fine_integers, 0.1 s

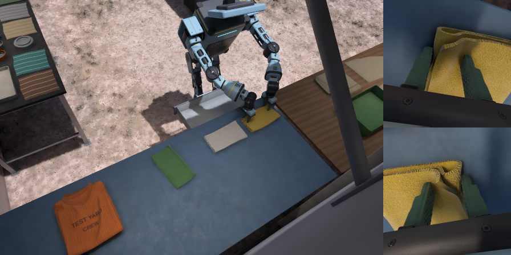R 669 -111 819, 13 1 -99, -99 -7 -13, 36. L 652 97 820, 13 1 -99, 99 5 14, 38. Base. Camera 1373 -1091 2323, -46 32 -83, 50 86 6
66873,-11130,81900,-22211,20767,-1387,3617,65204,9739,81974,20970,22112,1545,3844,0,0,0

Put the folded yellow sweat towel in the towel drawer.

67178,-11214,81600,-22211,20767,-1388,3317,65458,9710,81903,20933,22081,1611,3547,9,1,-1
